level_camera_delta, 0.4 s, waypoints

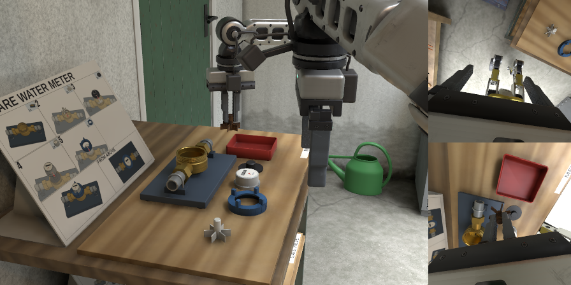R 35 391 1154, 0 100 0, 98 0 17, 13. L 124 254 585, 0 100 0, 10 0 99, 110. Base. Camera 526, 0 37 93, 100 1 0

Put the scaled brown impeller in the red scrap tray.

R554537559500500500487 L500500500 B500500500
